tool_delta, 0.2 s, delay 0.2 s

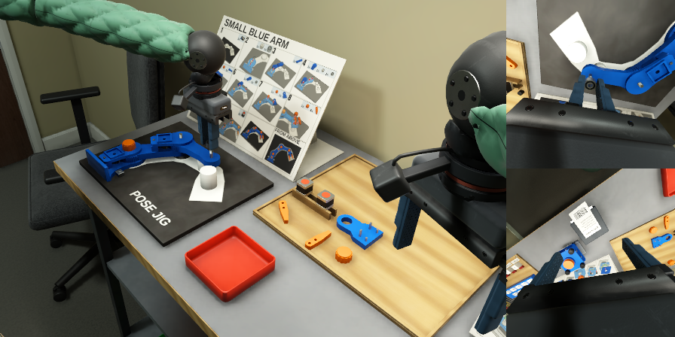R 196 364 325, 0 100 0, -42 0 91, 110. L -96 563 895, 1 100 0, -68 0 73, 21. Base. Camera 663, 0 58 81, 100 -1 0

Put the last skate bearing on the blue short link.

R500500500 L500498502499501500480 B500500500
